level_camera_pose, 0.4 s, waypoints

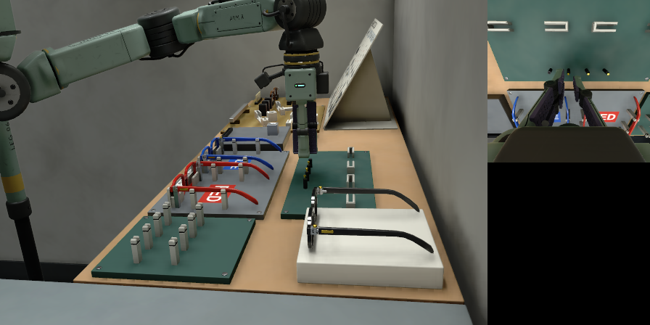R 96 256 887, 0 100 0, -20 0 -98, 16. Camera 1119, -2 30 95, 100 7 0
R524564472500600500480500402016

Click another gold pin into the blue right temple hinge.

R524568472
